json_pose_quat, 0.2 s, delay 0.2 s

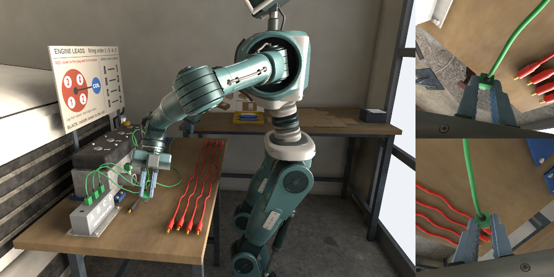R 391 -234 129, 9 -42 -90, 87 -41 28, 17. L 399 363 115, 9 42 -91, -88 -40 -27, 17. Base. Camera 117 1041 512, 13 -94 -31, -99 -13 -2
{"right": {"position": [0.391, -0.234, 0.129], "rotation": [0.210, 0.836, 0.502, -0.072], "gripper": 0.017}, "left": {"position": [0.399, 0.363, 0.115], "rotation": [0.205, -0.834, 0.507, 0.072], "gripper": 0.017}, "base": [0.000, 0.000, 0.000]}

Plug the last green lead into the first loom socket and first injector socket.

{"right": {"position": [0.405, -0.135, 0.144], "rotation": [0.173, 0.894, 0.412, 0.026], "gripper": 0.000}, "left": {"position": [0.424, 0.374, 0.121], "rotation": [0.168, -0.892, 0.418, -0.023], "gripper": 0.000}}
